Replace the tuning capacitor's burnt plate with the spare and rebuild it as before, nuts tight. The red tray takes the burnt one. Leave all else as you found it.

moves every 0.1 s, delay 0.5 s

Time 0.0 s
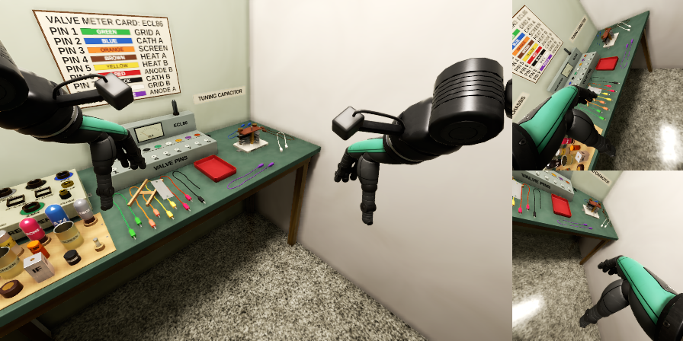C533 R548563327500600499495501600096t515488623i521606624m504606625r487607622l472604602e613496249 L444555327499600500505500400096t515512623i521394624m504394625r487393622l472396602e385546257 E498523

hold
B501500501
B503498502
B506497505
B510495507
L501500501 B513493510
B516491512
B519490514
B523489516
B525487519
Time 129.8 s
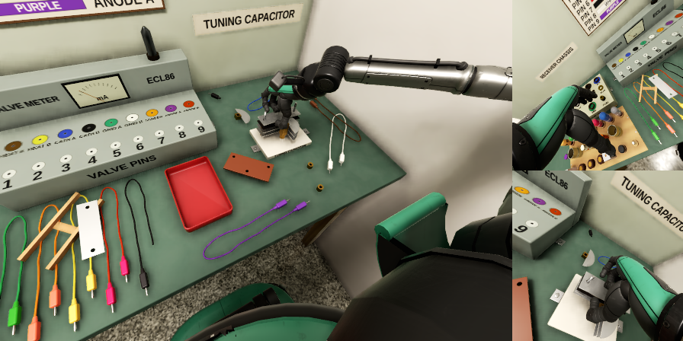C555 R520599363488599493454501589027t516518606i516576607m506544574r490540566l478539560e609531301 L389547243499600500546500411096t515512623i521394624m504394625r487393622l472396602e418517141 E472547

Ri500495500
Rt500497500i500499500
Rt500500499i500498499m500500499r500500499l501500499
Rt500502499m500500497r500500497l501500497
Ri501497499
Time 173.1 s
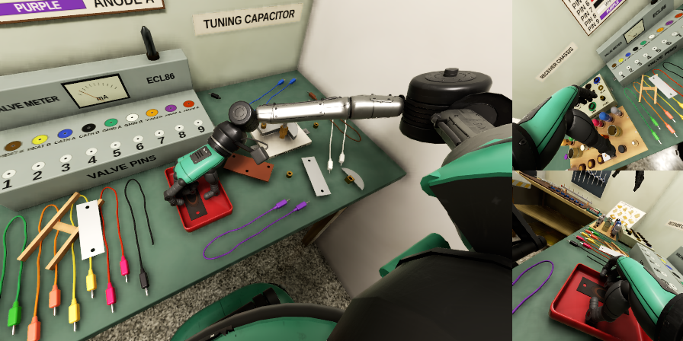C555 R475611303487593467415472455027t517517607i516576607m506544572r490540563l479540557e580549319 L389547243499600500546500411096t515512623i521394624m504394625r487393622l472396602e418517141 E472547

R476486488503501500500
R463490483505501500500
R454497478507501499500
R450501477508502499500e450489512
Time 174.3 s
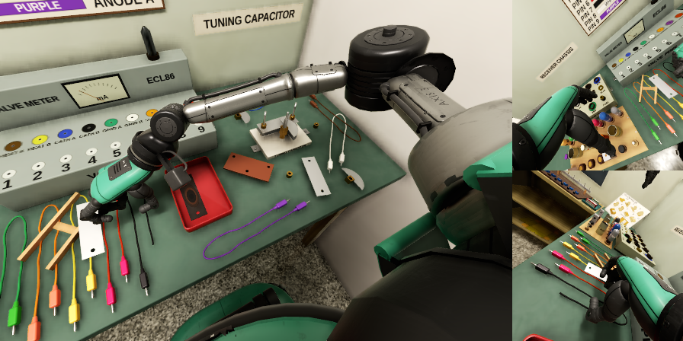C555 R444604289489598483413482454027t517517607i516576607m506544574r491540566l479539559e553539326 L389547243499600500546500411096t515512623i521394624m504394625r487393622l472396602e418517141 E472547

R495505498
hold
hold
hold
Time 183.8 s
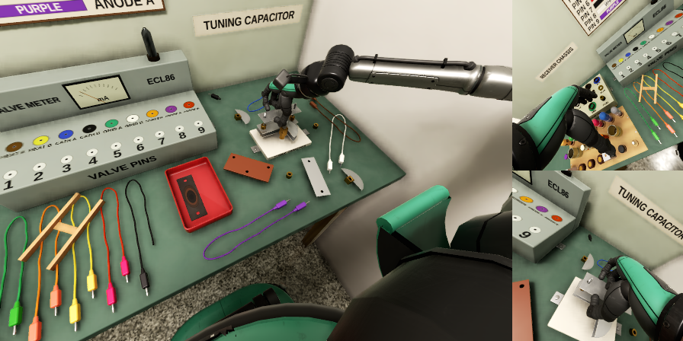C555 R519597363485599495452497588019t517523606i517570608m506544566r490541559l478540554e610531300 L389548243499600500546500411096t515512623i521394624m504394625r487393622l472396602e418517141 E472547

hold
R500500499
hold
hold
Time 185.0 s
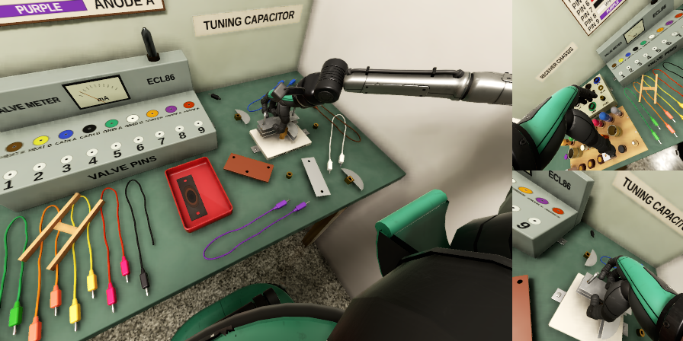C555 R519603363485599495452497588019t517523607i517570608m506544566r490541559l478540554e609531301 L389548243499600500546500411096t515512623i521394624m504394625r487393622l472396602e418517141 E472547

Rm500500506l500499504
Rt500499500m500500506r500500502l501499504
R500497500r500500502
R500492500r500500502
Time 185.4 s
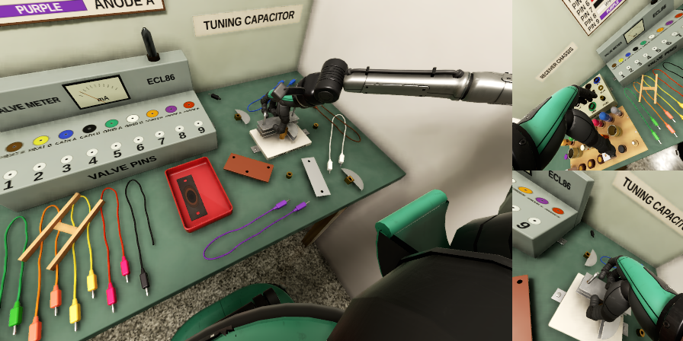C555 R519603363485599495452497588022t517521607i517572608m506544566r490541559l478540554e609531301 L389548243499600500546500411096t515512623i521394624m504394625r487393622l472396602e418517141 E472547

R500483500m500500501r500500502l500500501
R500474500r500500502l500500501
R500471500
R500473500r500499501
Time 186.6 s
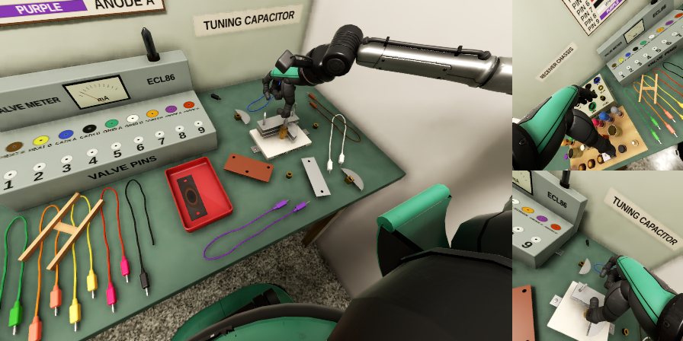C555 R519588363485599495452497588028t516517607i516577608m506544574r490540566l479539559e611530299 L389548243499600500546500411096t515512623i521394624m504394625r487393622l472396602e418517141 E472547

Rt501498504i500503505m499500504
Rt502491512i501512514m499504522
Rt501481517i503522516m498525543
Rt498475512i505523510m500549544
Rt499481504i505512503m500557527
Rt498489499i505506499m502537507
Rm501519500
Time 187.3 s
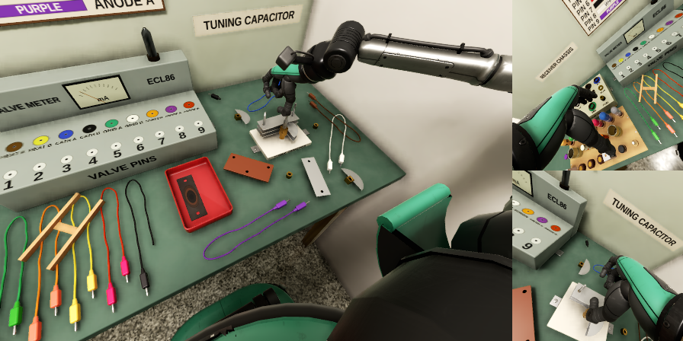C555 R519587363485599495452497588028t516517607i516578609m506543575r490540566l479539559e611530299 L389548243499600500546500411096t515512623i521394624m504394625r487393622l472396602e418517141 E472547

hold
Ri501501500
hold
hold
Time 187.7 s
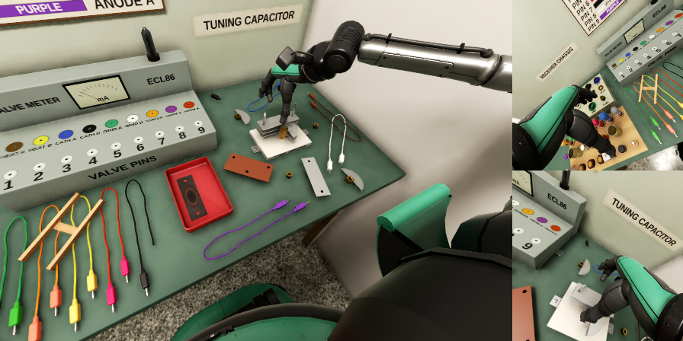C555 R519587363485599495452497588088t516492624i520604625m505587625r490540566l479539559e611530299 L389548243499600500546500411096t515512623i521394624m504394625r487393622l472396602e418517141 E472547

R501496499t500503501i500494501m500497500
R502492498t500508501i500488501m500491500
R506488495t500511501i500488500m500487500
R512486490500498500500t500512500i500488500m500487500
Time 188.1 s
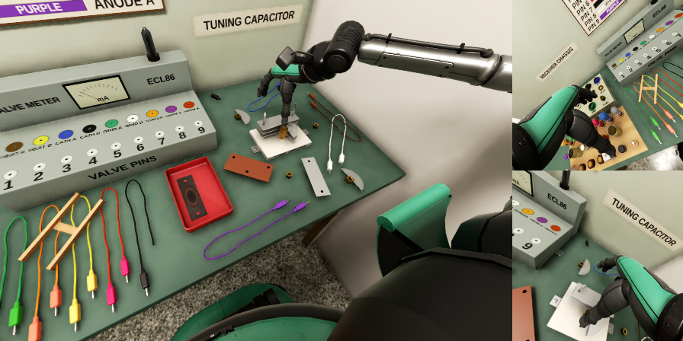C555 R519587363485599495452497588096t515488623i523606624m506606625r490540566l479539559e611530299 L389548243499600500546500411096t515512623i521394624m504394625r487393622l472396602e418517141 E472547

R521487484500497499500t500512500i500488500m500488500
R528490479501496499500t500512500i500487500m500488500
R533496475500496499500t500514500i500488500m500488500e521515460
R534500473500496499500t500512500i500488500m500488500e519518457
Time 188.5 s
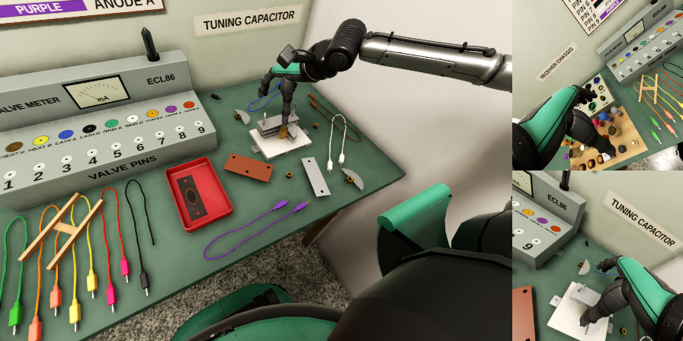C555 R520586363485599495452497588095t515491624i524599625m506603625r490540566l479539559e611530298 L389548243499600500546500411096t515512623i521394624m504394625r487393622l472396602e418517141 E472547

R534503473500495499500t500511500i500488500m500488500e516519455
R533506474500495499500t500510500i500489500m501488500e512518455
R533508474500495499500t500509500i500495500m501494500e509515454
R533511474500496499500t500508500i500497500m500495500e506513453
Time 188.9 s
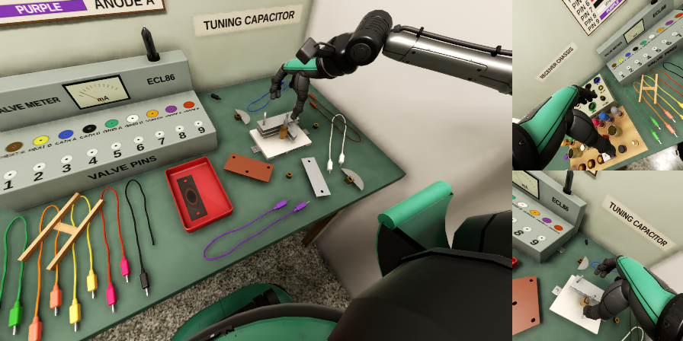C555 R527581357486599496449496586063t515506624i524583625m506586625r490540566l479539559e617533289 L389548243499600500546500411096t515512623i521394624m504394625r487393622l472396602e418517141 E472547

R533513474500496499500t500503500m500497500e502512454
R532515475500496499500t500499500m500499500e499511455
R531517476500496499500t500504499i500497499m500497499r500500499l500500499e497508456
R531520477500496499500t500502500i500499500m500499500r500500501l501500500e495506458
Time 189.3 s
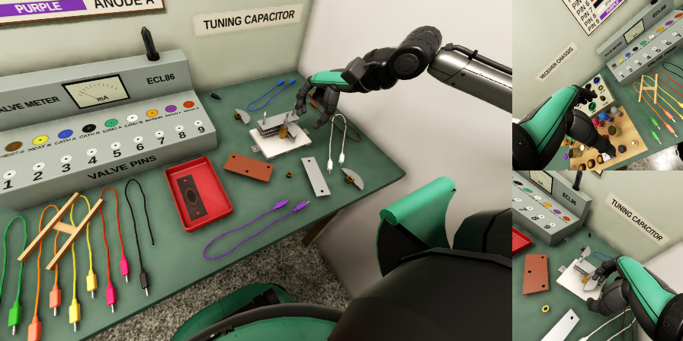C555 R541582346487599496444496583034t515520624i524568625m506571625r490540566l479539559e624540271 L389547243499600500546500411096t515512623i521394624m504394625r487393622l472396602e418517141 E472547

R529523478500496499500t500504500i500499500r499500500e493505463
R526525480500496499500t500506499i500498500m500497500r500500498l500501498e495498470
R520525485t500499500i500501500m500501500r500500501l500500501e498487479
R514524489500498500500m500501500r500500501l500500501e501481489
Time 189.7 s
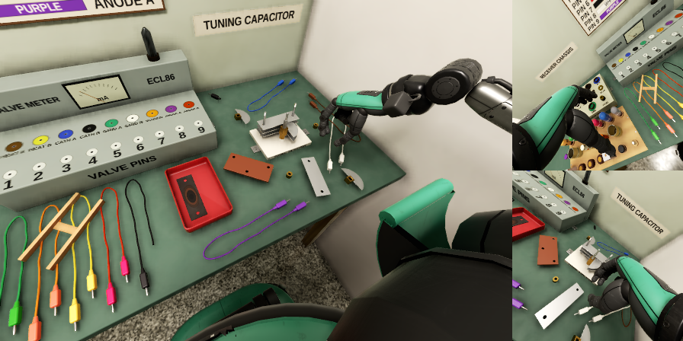C555 R554587336488599496439496579024t515526624i524565625m506566625r490540566l479539559e625545252 L389548243499600500546500411096t515512623i521394624m504394625r487393622l472396602e418517141 E472547

R509521494e502485497
R505516497e502489501
R502510499e502491504
R500506499e502492503
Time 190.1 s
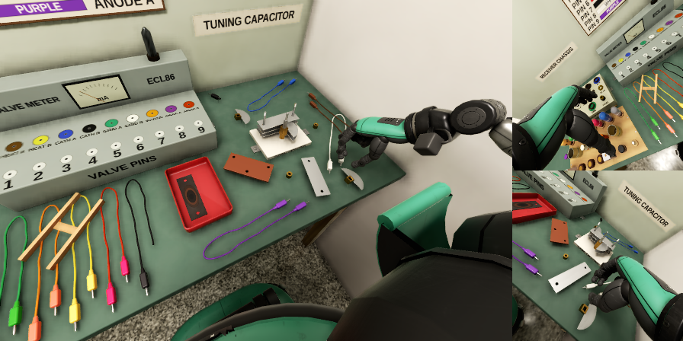C555 R566596328489599496435496576018t515530624i524564625m506564625r490540565l479539559e623547236 L389548243499600500546500411096t515512623i521394624m504394625r487393622l472396602e418517141 E472547

R500503500500500499500
hold
hold
hold
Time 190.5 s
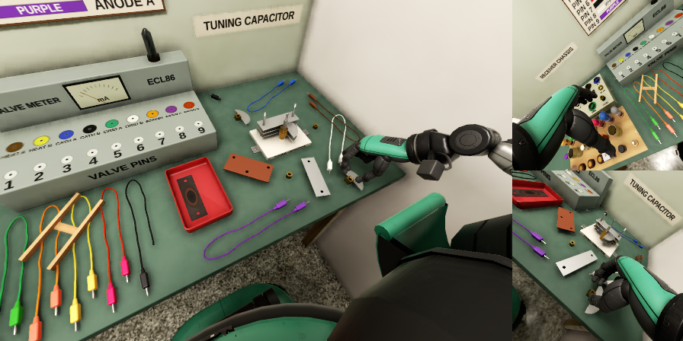C555 R570604325489599496433496575022t515528624i524565625m506565625r490540566l479539560e623541234 L389548243499600500546500411096t515512623i521394624m504394625r487393622l472396602e418517141 E472547

R500503500500498500500
R500506500500497500500
R501509501500495500500
R501510501500495500500t500502500i500498500m500498500
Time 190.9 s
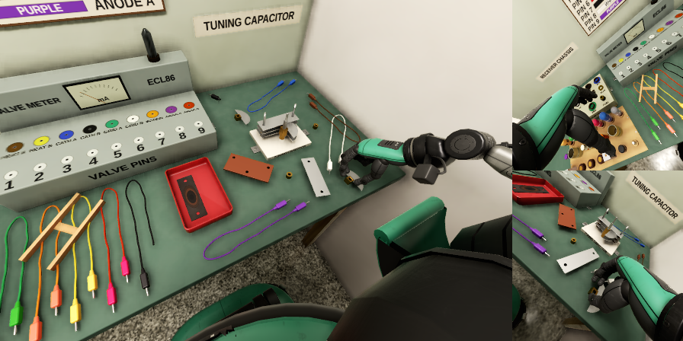C555 R570606324490599495433497574022t515528624i524565625m506565625r490540566l479539560e624539235 L389548243499600500546500411096t515512623i521394624m504394625r487393622l472396602e418517141 E472547

R501509501500495500500t500505500i500496500m500495500
R500506500i500496500
Rt500504500i500495500m500495500
R500501500t500504500i500495500m500495500
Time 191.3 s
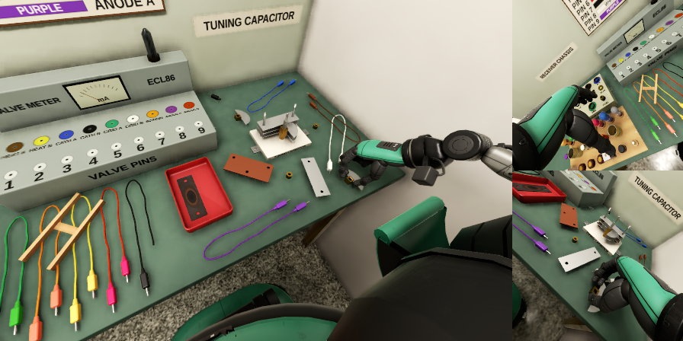C555 R570608324490599495431497573022t515528624i524565625m506565625r490540566l479539560e624539236 L389548243499600500546500411096t515512623i521394624m504394625r487393622l472396602e418517141 E472547

Rt500499500i500495500m499500500
Ri500495500m500501500
Ri500495500
Ri500495500
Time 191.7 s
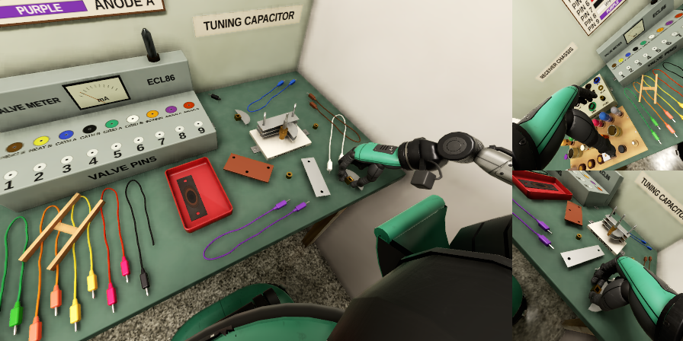C555 R570611325490599495427497569014t515532624i524561625m506561625r490540566l479539560e625540238 L389548243499600500546500411096t515512623i521394624m504394625r487393622l472396602e418517141 E472547

Rt500503499i500499499m500498499
Rt500509498i499498498m500495498r500500498l500500498
Rt501513496i499497498m499493497r500500497
Rt501512497i499496499l501500497
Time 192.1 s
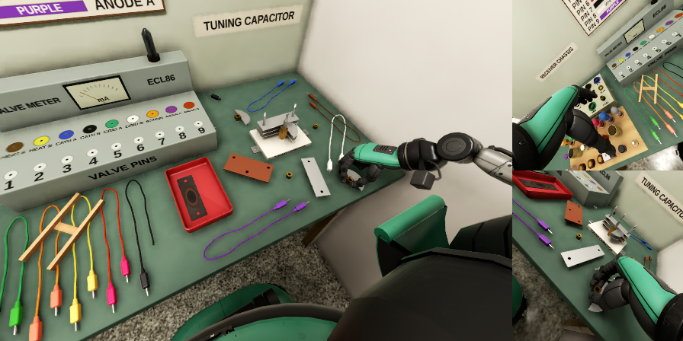C555 R570611325490599495427497569011t515532624i524555625m506561626r490540566l479539560e625540238 L389548243499600500546500411096t515512623i521394624m504394625r487393622l472396602e418517141 E472547

Rm499492497r500500497
Rt500509497r500500497l501501497
Rt499509497m500491497
Rt499506499i499500500m500493498r500500497l500500498
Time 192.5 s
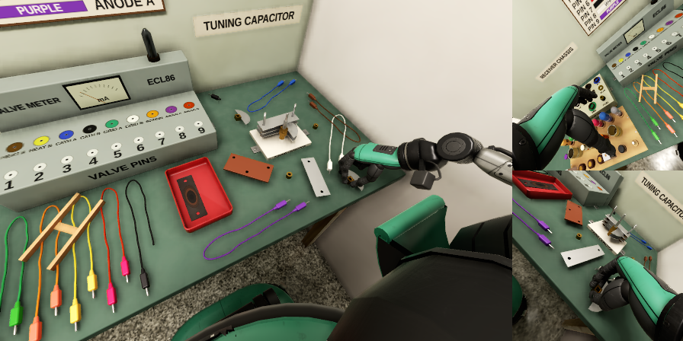C555 R570611325490599495427497569006t516534624i523552624m507560625r490540565l479539559e625540238 L389548243499600500546500411096t515512623i521394624m504394625r487393622l472396602e418517141 E472547

R500499500l500500498
R500495500t499506498r500501497l500500498
R499489500l500501498
R497480502
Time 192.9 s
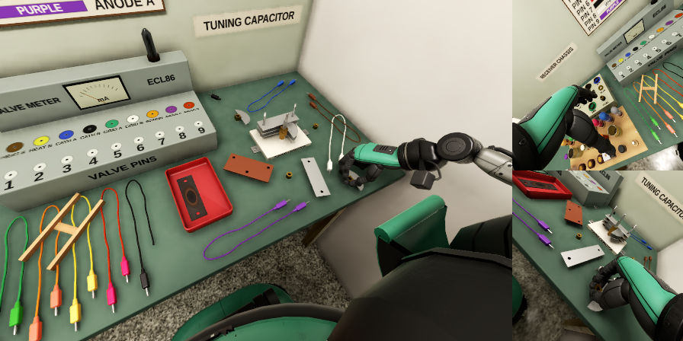C555 R570611325490599495427497569004t516536624i523550624m506560625r490540561l479540556e625540238 L389548243499600500546500411096t515512623i521394624m504394625r487393622l472396602e418517141 E472547

R493473505500499500500t499507498r500501498l500501498e501498501
R484467512501499498500e502500513
R475465520502499497500
R467467525503500496500t498507498i501499499r500502499l500501500
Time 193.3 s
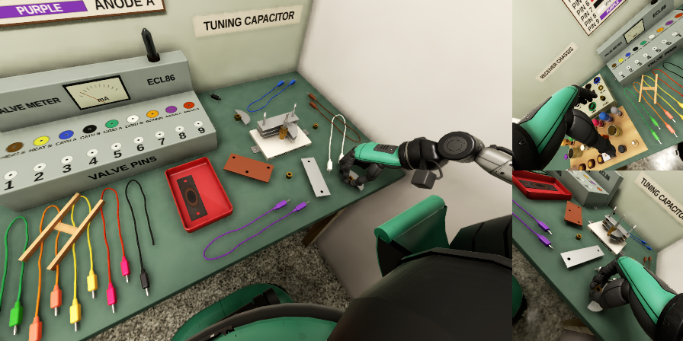C555 R570610325490599495427497569005t516535624i522550624m506560626r490540558l479540553e625540238 L389548243499600500546500411096t515512623i521394624m504394625r487393622l472396602e418517141 E472547

R463471528504500495500
R461476530504500495500
R460480531504499495500t499508498m500493497e497496557
R459483531504500495500i499499500m500493496
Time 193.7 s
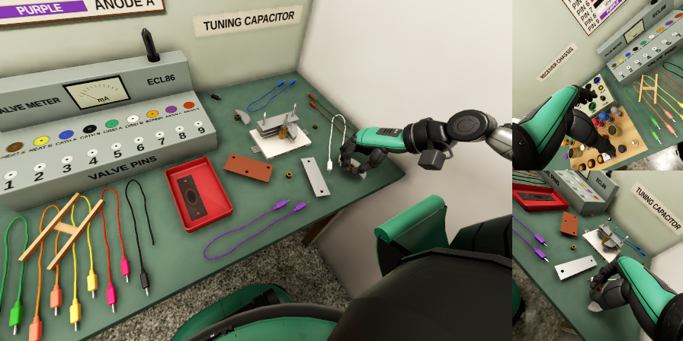C555 R566599328492600496427497568005t516535624i522550624m506560626r490541556l478541551e625539239 L389548243499600500546500411096t515512623i521394624m504394625r487393622l472396602e418517141 E472547

R458486531504500495500t499509497m500492496
R460490530504500495500t499510497i499498500
R463493528504499496500t499511496i500497499m500491496
R471497522503500497500
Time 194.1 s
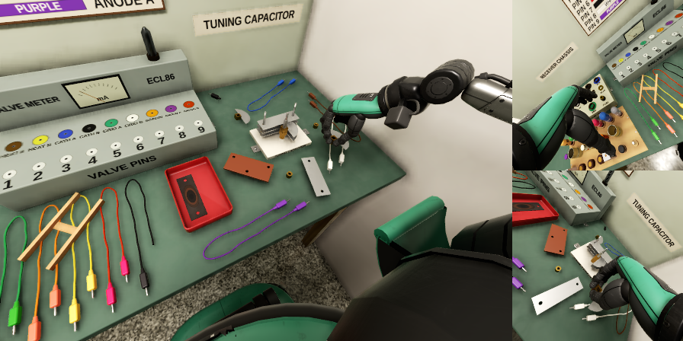C555 R552588339499600500427499568004t515535624i523550623m506560626r490543556l478542551e627536257 L389547243499600500546500411096t515512623i521394624m504394625r487393622l472396602e418517141 E472547

R479501516503500498500
R488503509502500498500
R494504505
R498503502
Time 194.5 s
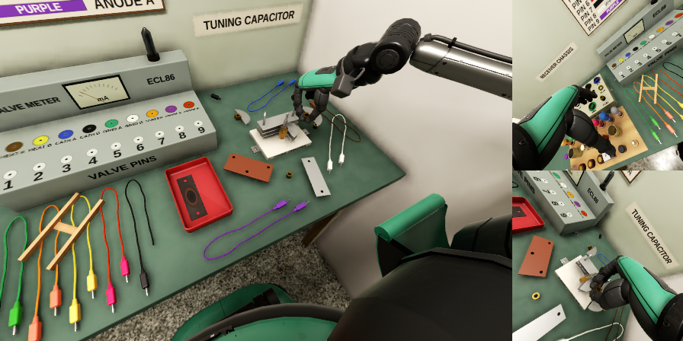C555 R536583351506600505426501567004t515535624i522549624m506560626r490543556l478542551e621533281 L389548243499600500546500411096t515512623i521394624m504394625r487393622l472396602e418517141 E472547

hold
hold
hold
R501502499501500502500
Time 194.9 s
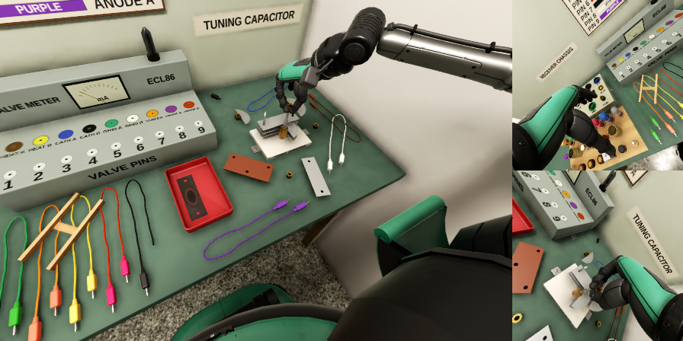C555 R528583357510599508426502567003t515535624i523548623m506560626r490543556l478542551e615531293 L389548243499600500546500411096t515512623i521394624m504394625r487393622l472396602e418517141 E472547

R501504498501499503500
R501505498
R500504499
R500504500
R500505500
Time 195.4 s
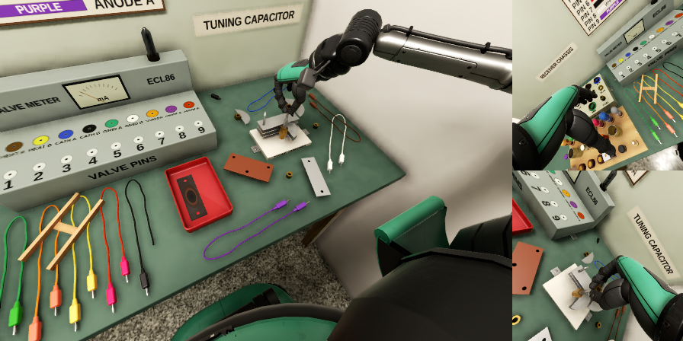C555 R528584358510599508426502567003t515535624i523548623m506560626r490543556l478542551e614531294 L389548243499600500546500411096t515512623i521394624m504394625r487393622l472396602e418517141 E472547

R500507500
R500510500
R500511500
R500510500
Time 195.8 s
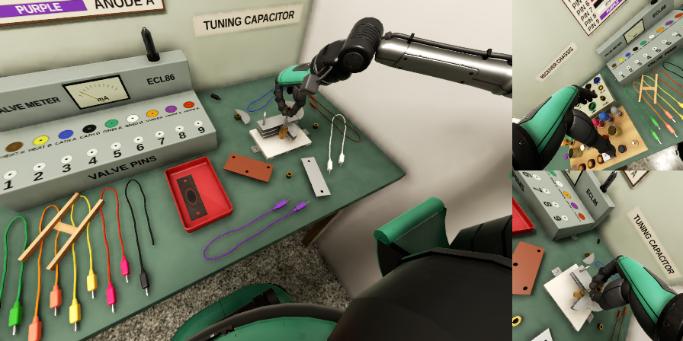C555 R528586357507599509425499567003t515535624i523548623m506560626r490543556l478542551e615532293 L389548243499600500546500411096t515512623i521394624m504394625r487393622l472396602e418517141 E472547

R500507500
R500506500
R500505500
R500505500
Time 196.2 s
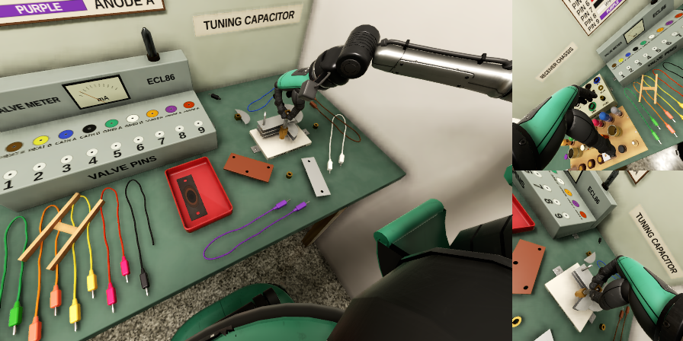C555 R528589357507599509425499567003t515535624i523548623m506560626r490543556l478542551e615532293 L389548243499600500546500411096t515512623i521394624m504394625r487393622l472396602e418517141 E472547

R500506500
R500508500
R500509500
R500508500
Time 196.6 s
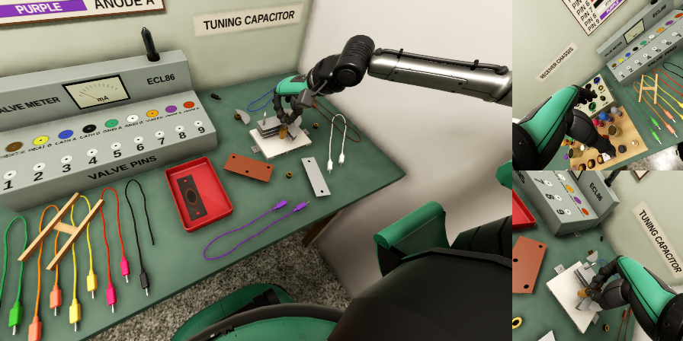C555 R528592357507599509425499567003t515535624i523548623m506560626r490543556l478542551e615532293 L389548243499600500546500411096t515512623i521394624m504394625r487393622l472396602e418517141 E472547

R500506500
R500504500
hold
hold
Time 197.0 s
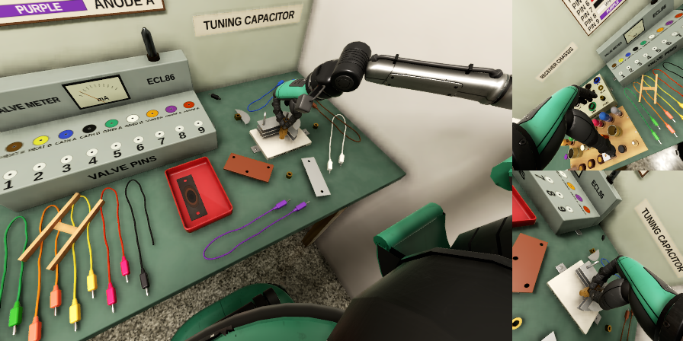C555 R528595358507599509425499567003t515535624i523548623m506560626r490543556l478542551e615532294 L389548243499600500546500411096t515512623i521394624m504394625r487393622l472396602e418517141 E472547

hold
R500501500t499505499i499500500m500495498
Rt500499500i500499500m500499500
Ri500501500m500501500
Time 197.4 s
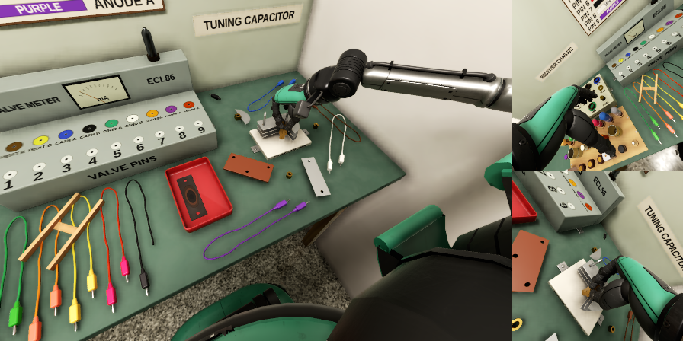C555 R528598358507599509425499567003t515535624i523548623m506560626r490543556l478542551e614533294 L389548243499600500546500411096t515512623i521394624m504394625r487393622l472396602e418517141 E472547

Rt500499500i501502500m500502500
Rt500499500i500503500m500503500
Rt500498500i500504500m500503500
R500499500t500494500i501512501m500506500r500498504l501498502
